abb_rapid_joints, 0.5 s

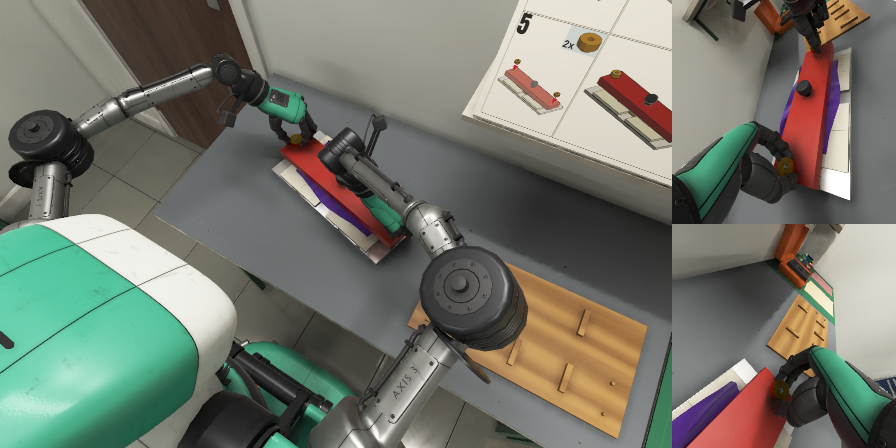R joints 123 16 -116 89 94 -105 154, 532 -109 66, -1 0 -100, 2 -100 0, 21, tips 13 28 124, 23 64 125, 6 62 124, -10 42 56, -22 42 51. L joints 108 53 -97 83 116 -56 -42, 613 197 68, 1 1 -100, -43 90 0, 20, tips 17 -28 124, 24 -62 125, 7 -65 125, -10 -43 56, -22 -42 51. Torso joints 150. Base. Camera 205 -245 783, 33 31 -89, 52 -85 -10
T_ROB_R: MoveAbsJ [123.2,16.5,-115.7,88.7,93.9,-104.6,154.3], vmax, fine, tool0;
T_ROB_R: g_MoveTo 20.5;
T_ROB_R: Set_thumb [13.4,27.6,124.2];
T_ROB_R: Set_index [23.4,64.0,125.3];
T_ROB_R: Set_middle [5.7,62.2,124.5];
T_ROB_R: Set_ring [-10.0,42.4,56.2];
T_ROB_R: Set_little [-21.9,41.8,51.1];
T_ROB_L: MoveAbsJ [107.9,52.5,-97.1,83.1,115.8,-56.1,-42.4], vmax, fine, tool0;
T_ROB_L: g_MoveTo 20.2;
T_ROB_L: Set_thumb [16.9,-28.3,123.8];
T_ROB_L: Set_index [23.8,-62.4,124.7];
T_ROB_L: Set_middle [6.6,-64.6,125.2];
T_ROB_L: Set_ring [-10.4,-42.8,55.7];
T_ROB_L: Set_little [-21.9,-41.8,51.0];
Set_torso [150.4];
Set_base [0.0,0.0,0.0];

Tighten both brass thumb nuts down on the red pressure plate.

T_ROB_R: MoveAbsJ [122.5,11.5,-118.5,76.2,107.1,-108.0,167.9], vmax, fine, tool0;
T_ROB_R: g_MoveTo 5.5;
T_ROB_R: Set_thumb [18.8,46.6,119.1];
T_ROB_R: Set_index [22.9,55.6,122.6];
T_ROB_R: Set_middle [5.6,54.8,121.3];
T_ROB_R: Set_ring [-10.4,41.9,56.7];
T_ROB_R: Set_little [-21.6,41.9,50.9];
T_ROB_L: MoveAbsJ [104.4,44.6,-92.1,67.6,125.5,-72.6,-70.7], vmax, fine, tool0;
T_ROB_L: g_MoveTo 5.4;
T_ROB_L: Set_thumb [13.2,-43.5,119.7];
T_ROB_L: Set_index [22.5,-56.2,123.1];
T_ROB_L: Set_middle [6.1,-55.1,121.3];
T_ROB_L: Set_ring [-10.2,-42.4,55.8];
T_ROB_L: Set_little [-21.3,-40.9,51.6];
